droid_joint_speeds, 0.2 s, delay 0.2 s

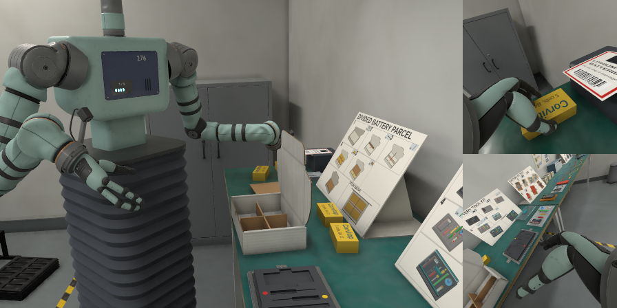R joints -3 29 10 129 74 -83 99, 410 -249 226, 27 84 -47, 81 -47 -36, 81, tips 13 -10 103, 18 89 104, 3 90 105. L joints -17 23 27 99 14 -97 152, 195 641 36, 34 34 -87, 70 -71 0, 36, tips 13 -7 104, 13 -74 105, 5 -37 63. Torso joints 327. Base. Camera 1018 -649 463, -64 73 -25, 76 65 -4

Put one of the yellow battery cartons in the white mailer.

[0.00, 0.00, 0.00, 0.00, 0.00, 0.00, 0.00, 0.00, 0.000, 0.000, 0.000, 0.000, 0.000, 0.000, 0.000, 0.000, 0.000, 0.00, 0.00, 0.00, 0.00, 0.00, 0.00, 0.00, 0.66, 0.000, -0.019, 0.000, 0.000, -0.004, 0.000, 0.001, 0.001, -0.005, 0.000, 0.000, 0.000, 0.00]
